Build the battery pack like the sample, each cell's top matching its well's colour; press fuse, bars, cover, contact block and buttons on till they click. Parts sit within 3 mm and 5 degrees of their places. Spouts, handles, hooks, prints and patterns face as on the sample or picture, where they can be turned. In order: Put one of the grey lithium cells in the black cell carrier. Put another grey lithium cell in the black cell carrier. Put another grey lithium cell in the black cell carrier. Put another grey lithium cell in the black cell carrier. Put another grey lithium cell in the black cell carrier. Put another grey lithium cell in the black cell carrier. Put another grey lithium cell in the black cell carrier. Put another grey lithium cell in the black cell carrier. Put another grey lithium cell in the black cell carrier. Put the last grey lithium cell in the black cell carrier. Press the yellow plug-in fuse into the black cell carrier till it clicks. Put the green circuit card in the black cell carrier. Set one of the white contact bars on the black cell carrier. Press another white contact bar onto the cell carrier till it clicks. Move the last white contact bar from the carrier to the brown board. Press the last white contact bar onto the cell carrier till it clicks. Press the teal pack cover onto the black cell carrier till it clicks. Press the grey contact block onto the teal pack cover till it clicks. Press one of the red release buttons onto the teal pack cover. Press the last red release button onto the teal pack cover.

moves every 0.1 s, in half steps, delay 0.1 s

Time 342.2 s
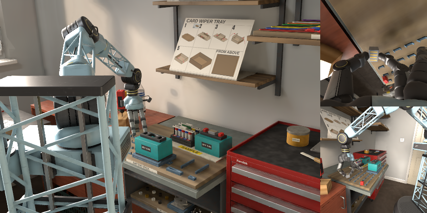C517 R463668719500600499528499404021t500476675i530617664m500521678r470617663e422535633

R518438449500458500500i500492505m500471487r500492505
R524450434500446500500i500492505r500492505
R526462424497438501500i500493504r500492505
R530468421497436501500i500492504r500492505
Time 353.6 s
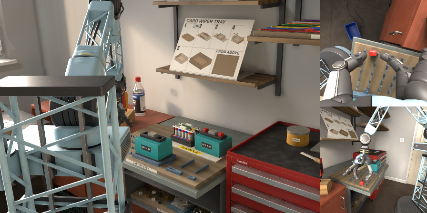C517 R434669695483598511554500584037t500469676i530625657m500529678r470625657e451507620

R503520499500498500500
R503526499
R501524498t500501500m500498500
R501516498t500505500m500495500
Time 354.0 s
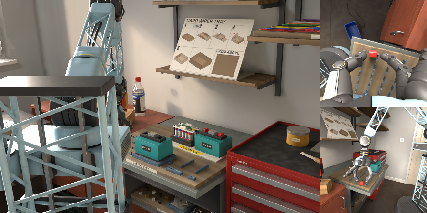C517 R435673695483598511553500585037t500469676i530625657m500529678r470625657e452509621

hold
Rm500495500
Rt500499500m500495500
Rm500495500
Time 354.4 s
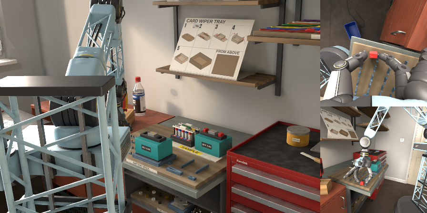C517 R434675694483598511553500585030t500471676i530625657m500524678r470625657e452511622

Rm500495500
Rm500495500
R500502500t500504499i500499501m500495498
Rt500508498i500497502m500490496r500498501
Rt500507498i500498502m500494497r500499501
Rt500505499i500501500m500500499
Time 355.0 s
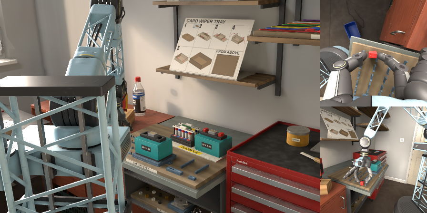C517 R435675695483598511553500585028t500469676i530623658m500521678r470623658e452511622

Rt500503500m500505500r500502499
Ri500501499m500505500
R500500500m500505501
R500500500500498500500m500503500
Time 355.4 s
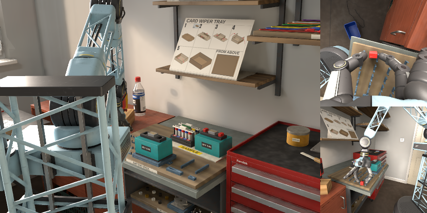C517 R435675694483598511553500585031t500470676i530623658m500525678r470624658e452511622

R499500502498488495500t500503499i500503497m500501500
R499500502496476490500
R495500502494472487500t500503499
R496500500494472487500t500502499
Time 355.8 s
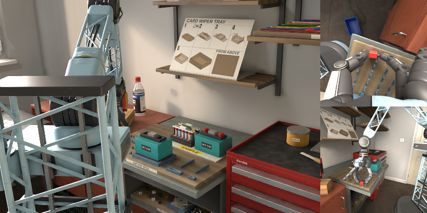C517 R434675695486599507543500590031t500472676i530622659m500526678r470623658e449511623

R498500499495482491500t500499500
Rt500499500
hold
hold
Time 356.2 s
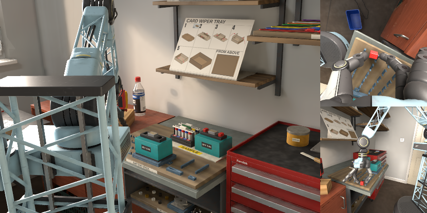C517 R434675695490599503533501594030t500473675i530622659m500526678r470623658e444512624

Rt500502501i500502498m500496500
Rt500504501m500495500
Rm500495500
Rt500505500i500503497m500495500
Rt500503500m500495500
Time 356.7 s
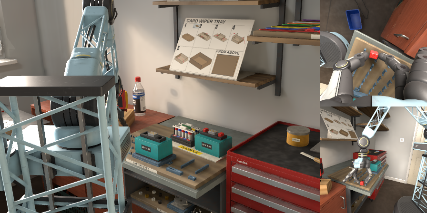C517 R434675694490599503533501594024t500475676i530621660m500523678r470623658e444512624

Rt500505498i500503497m500494498r500501499
Rt500511496i500500499m500483493r500498502
Rt500518492i500496503m500473487r500494505
Rt500519492i500494505m500472487r500491507
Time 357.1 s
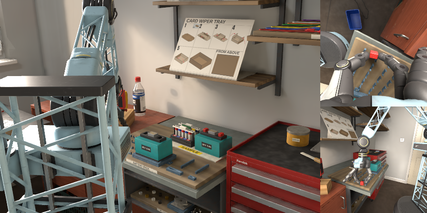C517 R434675694490599503533501594021t500477676i530621661m500521678r470623658e444512624

Rt500519492i500494504m500472487r500490507
Rt500518493i500496503r500493505
Ri500496503
Ri500494504m500471487r500501499
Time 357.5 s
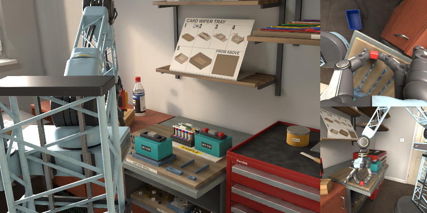C517 R434675695490599503533501594018t500479675i530611668m500520678r470608670e444512624

Ri500497502r500502499
hold
R503482499i500499500
R503452499
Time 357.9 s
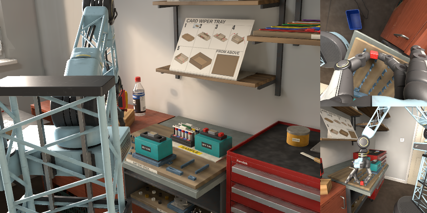C517 R434675695490599503533501594018t500479675i530607671m500520678r470605672e444512624

R513428490500502500500
R528420475500504500500i500495502
R548426457501508498500i500494503
R570434440499512497500i500494503
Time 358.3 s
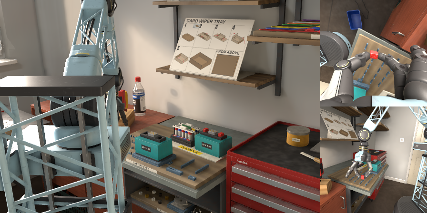C517 R437662692491599503535500594018t500479675i530605672m500520678r470607671e445502617

R581446429498514499500i500494503
R587456423498514499500
R592464421499514497500i500496502
R593468419499516497500
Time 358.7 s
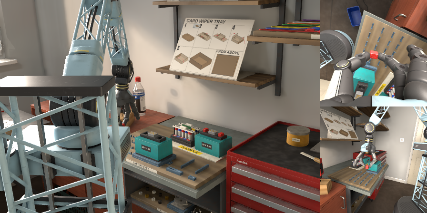C517 R454650678492600505544499590018t500479675i530597675m500520678r470607671e452488605

R589474419499516497500
R584484426499514497500
R570496440499510497500
R553506455498508499500
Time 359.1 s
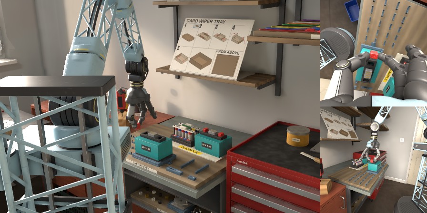C517 R473644661494600506553498585018t500479675i530595676m500520678r470607671e460479594

R533508472498506499500
R514504486
hold
hold
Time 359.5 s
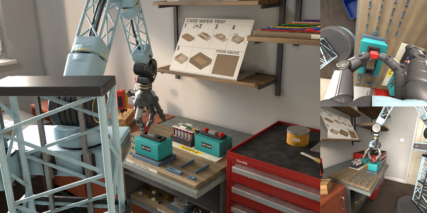C517 R481645655495600506557498582018t500479675i530595676m500520678r470607671e465478591

R499500502498500499500
hold
hold
hold
